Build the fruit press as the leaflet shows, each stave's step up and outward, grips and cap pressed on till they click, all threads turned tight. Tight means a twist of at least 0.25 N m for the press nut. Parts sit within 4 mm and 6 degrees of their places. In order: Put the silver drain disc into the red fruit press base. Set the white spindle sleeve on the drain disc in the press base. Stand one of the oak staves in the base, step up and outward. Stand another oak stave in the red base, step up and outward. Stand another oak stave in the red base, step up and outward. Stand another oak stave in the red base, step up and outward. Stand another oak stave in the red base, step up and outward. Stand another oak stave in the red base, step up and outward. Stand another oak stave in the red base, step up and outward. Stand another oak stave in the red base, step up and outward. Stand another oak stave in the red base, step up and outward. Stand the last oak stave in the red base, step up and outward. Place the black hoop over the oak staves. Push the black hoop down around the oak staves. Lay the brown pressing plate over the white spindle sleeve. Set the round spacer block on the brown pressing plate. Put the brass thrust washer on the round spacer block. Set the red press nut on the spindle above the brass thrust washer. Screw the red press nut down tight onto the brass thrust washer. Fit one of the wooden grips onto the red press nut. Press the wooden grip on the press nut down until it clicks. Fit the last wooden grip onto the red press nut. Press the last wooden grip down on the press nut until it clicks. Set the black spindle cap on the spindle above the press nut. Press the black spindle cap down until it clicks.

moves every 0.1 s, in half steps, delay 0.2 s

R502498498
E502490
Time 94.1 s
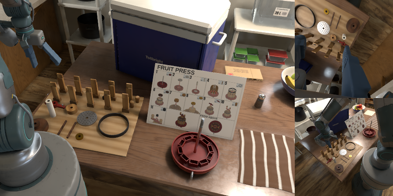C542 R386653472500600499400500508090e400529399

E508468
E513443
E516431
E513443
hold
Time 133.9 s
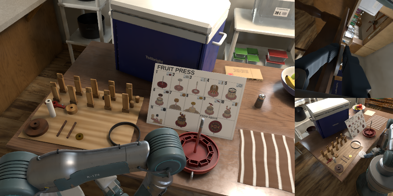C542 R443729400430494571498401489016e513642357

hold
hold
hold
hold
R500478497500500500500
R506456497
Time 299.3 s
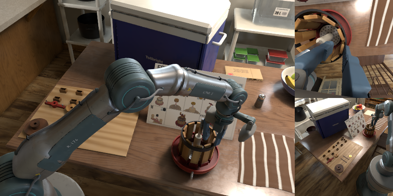C542 R569695407499600500581501442030e489595373

hold
hold
R496502498
R498490497
R501474494500500500500
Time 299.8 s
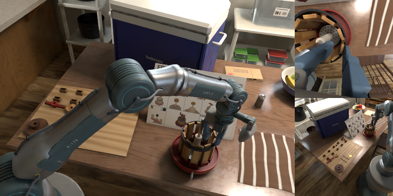C542 R570695406499600500581501442030e489595373

R504460492
R504460492
R502470493
R502482496
hold
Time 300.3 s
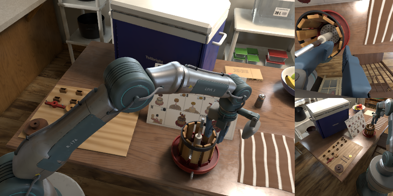C542 R571689405499600500581501442030e488593372

hold
hold
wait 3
R500478507500498500500
R504462522500494500484
R507460547502484499500
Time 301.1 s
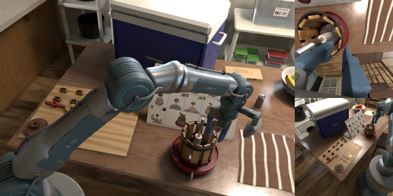C542 R571687405498600499581501442030e488593371

R504472573500474500500
R491492596500466500500
R475512609500460500500
R453526601502460499500
R438534583502464499500
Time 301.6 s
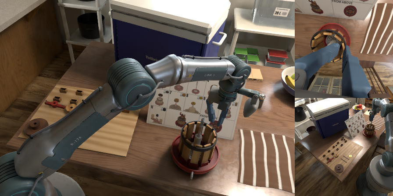C542 R571682423498600499592501460014e489599379

R440534556502472499500
R451536535502482500500
R470542514502490500500
R486542502
R495534495
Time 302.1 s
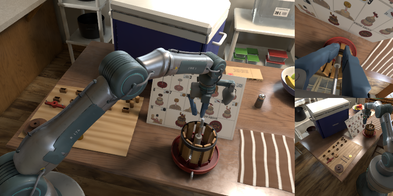C542 R558691440499600499599501485014e484599389

R497522490
R496510484
R495500482
hold
hold
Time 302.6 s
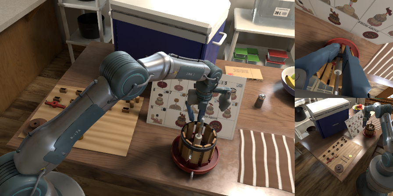C542 R557698439499600500599501486014e484600389

R498496502
R499490510
R500472512
R499458508
R498454502
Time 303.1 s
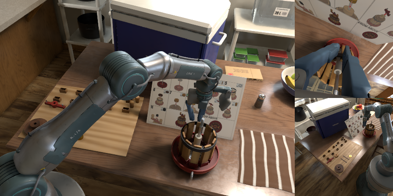C542 R557697440499600500599501486014e484600389

R498464500
R498478500
R498490500
R498496498
hold
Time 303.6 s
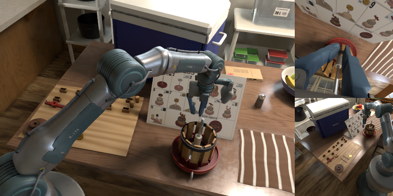C542 R558689441499600500599501486014e483598389

hold
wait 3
R490480499500498500540
R478464501500496500540
R450462503500490500540
R422476505500484500532
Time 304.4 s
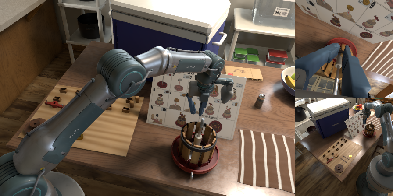C542 R557688441499600500599501486014e482597389

R394490510500478500500
R381498511500476500500
R372504511500474500500
R372508511500474500500
R371512511500474502500
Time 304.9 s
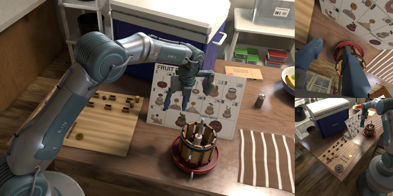C542 R539683443499600500600501499058e468583387

R372514510500474502500
R371516510500474502500
R371516510500474502500
R371518510500474502500
R373520511499474502500
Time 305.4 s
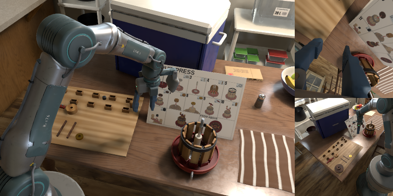C542 R506687446500600499597500523058e450571385

R373520511499474502500
R374520512502474501500
R372520513502474501500
R372522511501474503500
R372522512501476503500
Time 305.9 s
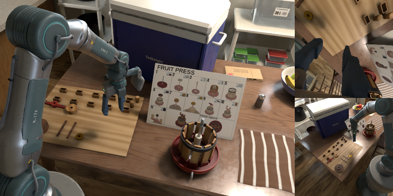C542 R469693449501600499588500548058e436566386

R374524512499476502500
R375524513499474502500
R372524513500474503500
R372524512500474503500
R373524513501474501500
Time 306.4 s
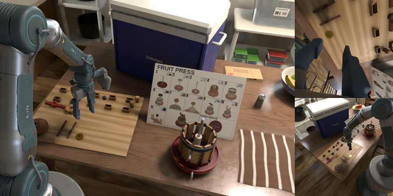C542 R437700452501600498575500567058e423566389

R372526512501474501500
R374526512500474503500
R374526513500476503500
R377526512499476503500
R386524510501478502500
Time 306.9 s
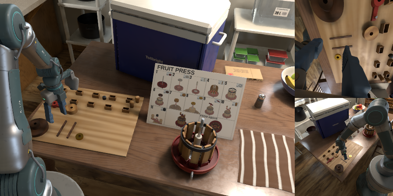C542 R403707455502600499556500583058e408569395

R405520510502480503500
R429514507500486504500
R454508506499490503500
R477504503
hold
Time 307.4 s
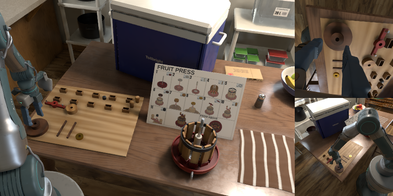C542 R377713457501600499540501592058e394574401

hold
hold
hold
hold
R506498498
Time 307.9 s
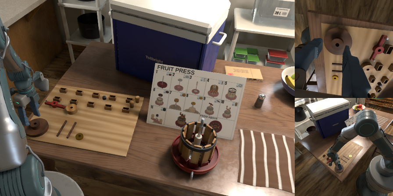C542 R374714458501600498538501592058e393575402

R506498500
hold
hold
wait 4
R500516496503500501500
R500534496
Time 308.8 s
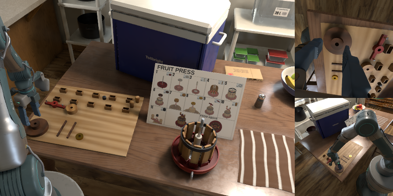C542 R374714458501600498538501592058e393575402

R500544496
R501540497500500500497
R502530495
R500518496
R500508496
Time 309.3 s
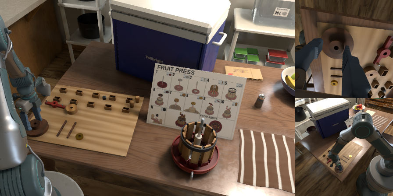C542 R374722457501600499538501592058e391579406

hold
hold
R501498497501500502460
R501498497501500502460
R501496497500500500460
